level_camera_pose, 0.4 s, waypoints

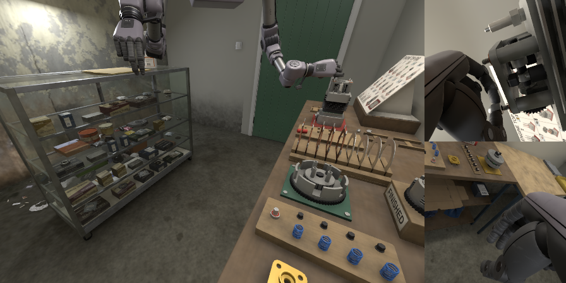R -220 55 590, 0 100 0, 16 0 -99, 24, tips 15 27 124, 22 66 126, 5 66 125, -11 41 66, -27 38 60. L 613 105 924, 87 18 45, -48 26 84, 3, tips 15 -32 109, 22 -57 109, 5 -44 68, -12 -42 59, -27 -39 54. Base. Camera 1143, 0 46 89, 100 -1 0
R445514397500600500516500401024t500500500i500500500m500500500r500500500l500500500 L653526481587518545452526584003t500500500i500500500m500500500r500500500l500500500 B500500500

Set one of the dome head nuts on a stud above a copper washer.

Rt500499500m500501499l500500499 L653527481587518545452526584000t501498499i500502499
